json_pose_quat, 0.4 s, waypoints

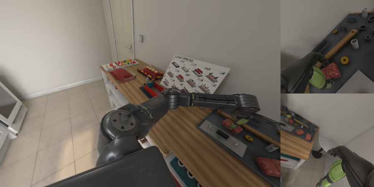R 281 -287 365, 0 0 -100, 100 0 0, 96, tips 15 -12 123, 21 106 124, 4 106 125, -13 107 122, -28 104 102. L 647 198 39, 0 1 -100, -100 -10 0, 46, tips 15 -16 125, 24 -75 125, 6 -78 125, -10 -42 57, -22 -41 52. Base. Head 71 37. Camera 51 81 497, 26 75 -60, 94 -33 0
{"right": {"position": [0.281, -0.287, 0.365], "rotation": [0.001, -0.707, -0.707, 0.001], "gripper": 0.096, "thumb": [0.015, -0.012, 0.123], "index": [0.021, 0.106, 0.124], "middle": [0.004, 0.106, 0.125], "ring": [-0.013, 0.107, 0.122], "little": [-0.028, 0.104, 0.102]}, "left": {"position": [0.647, 0.198, 0.039], "rotation": [0.003, -0.740, 0.672, 0.003], "gripper": 0.046, "thumb": [0.015, -0.016, 0.125], "index": [0.024, -0.075, 0.125], "middle": [0.006, -0.078, 0.125], "ring": [-0.010, -0.042, 0.057], "little": [-0.022, -0.041, 0.052]}, "base": [0.000, 0.000, 0.000], "head": [1.237, 0.649]}

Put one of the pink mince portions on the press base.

{"left": {"position": [0.647, 0.200, 0.066], "gripper": 0.031, "thumb": [0.016, -0.022, 0.124], "index": [0.023, -0.071, 0.125], "middle": [0.006, -0.076, 0.125], "ring": [-0.011, -0.043, 0.057], "little": [-0.021, -0.041, 0.053]}}
